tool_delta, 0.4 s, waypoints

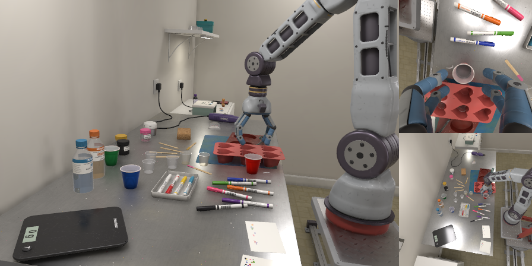R 198 301 1076, 1 100 -1, -100 1 -9, 64, tips 18 -40 147, 18 40 147, -18 40 147, -18 -40 147. Base. Camera 423, 1 26 97, 100 -5 0

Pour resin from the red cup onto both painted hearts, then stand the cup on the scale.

R491496514500500510499t500500500i500500500m500500500r500500500
